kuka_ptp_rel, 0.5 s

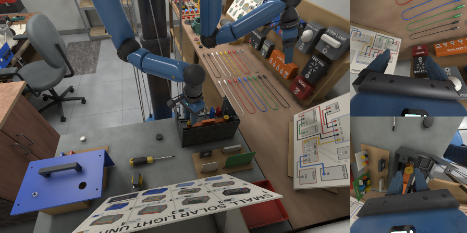R joints -41 14 85 0 -99 -75, 416 74 159, 0 0 -100, -90 -43 0, 33. L joints 60 0 131 0 -108 0, 271 549 316, 19 32 -93, -87 50 0, 94. Torso joints 845. Base. Camera 861 -78 726, -63 12 -76, 20 98 -1

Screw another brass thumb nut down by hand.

R: PTP_REL {A1 0.00, A2 -0.15, A3 -5.24, A4 -0.04, A5 5.45, A6 -43.03}
